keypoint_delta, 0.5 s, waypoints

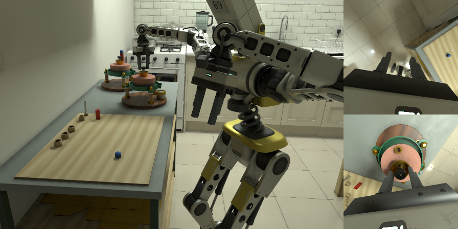R -154 363 1640, 0 100 0, 84 0 55, 40. L 89 281 699, -24 95 -19, -63 0 77, 50. Base. Camera 575, 1 37 93, 100 -2 0

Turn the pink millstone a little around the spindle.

R489479521504500502496500497 L501501502497498498497498497 B500500500
